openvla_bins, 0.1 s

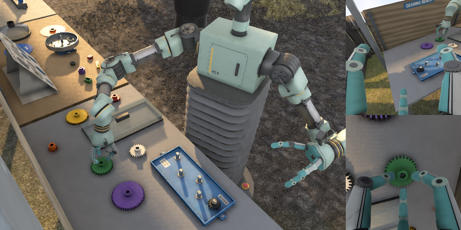R -300 176 1242, -15 82 56, -99 -14 -6, 40, tips 0 -28 146, 24 14 146, -24 14 146. L 371 170 958, -93 35 -9, -35 -83 43, 142, tips 0 82 147, 71 -41 147, -71 -41 147. Base. Camera 1042, 2 -73 -68

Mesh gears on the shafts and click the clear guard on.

128 132 131 134 131 125 73 128 128 128 128 128 128 128 128 128 128 128 128 128 128 128 255 128 128 128 128 128 128 128 128 128 128 128 128
